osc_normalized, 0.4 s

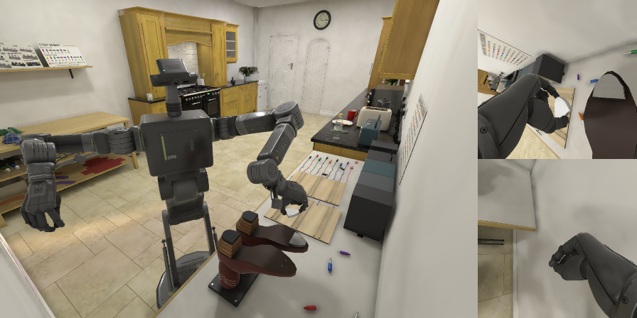R 295 -408 309, -2 0 -100, 100 1 -2, 0, tips 11 48 122, 23 47 123, 0 54 127, -12 51 122, -27 53 110. L 470 313 283, -23 15 -96, -26 -96 -8, 25, tips 15 -20 125, 16 -75 125, 6 -45 62, -10 -42 56, -22 -42 51. Base. Camera 971 -72 778, -84 31 -44, 35 94 0

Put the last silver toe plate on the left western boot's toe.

[0.004, -0.003, -0.002, 0.000, 0.000, 0.000, 0.99, 0.000, 0.000, 0.000, 0.000, 0.000, 0.000, 0.000, 0.000, 0.000, 0.000, 0.000, 0.000, 0.000, 0.000, 0.000, 0.552, -0.423, 0.002, 0.059, 0.164, -0.622, 0.79, 0.000, 0.000, 0.000, 0.000, 0.000, 0.000, 0.000, 0.000, 0.000, 0.000, 0.000, 0.000, 0.000, 0.000, 0.000, 0.000, 0.000, 0.000]
